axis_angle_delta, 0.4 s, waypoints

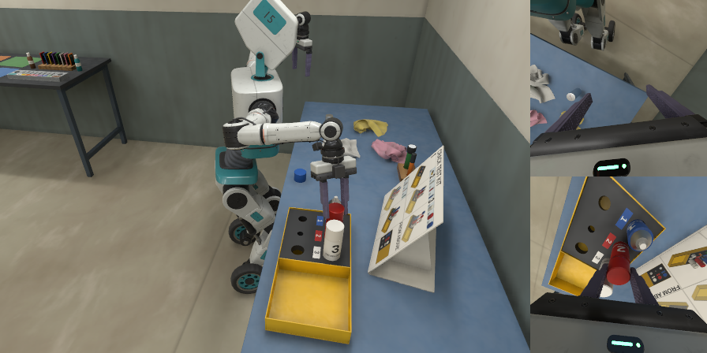R 215 -712 162, 5 -30 -95, 98 17 0, 51. L 314 343 258, 0 0 -100, -31 95 0, 128. Base. Camera -90 -1537 888, 9 82 -57, 99 -12 -1

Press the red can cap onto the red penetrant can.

right position: 0.0 0.0 -0.8; rotation: -0.98 0.21 -0.06 0.3; gripper: 4.8
left position: 0.1 -0.1 0.0; rotation: -0.21 -0.44 0.87 0.4
base: 0.0 0.0 0.0
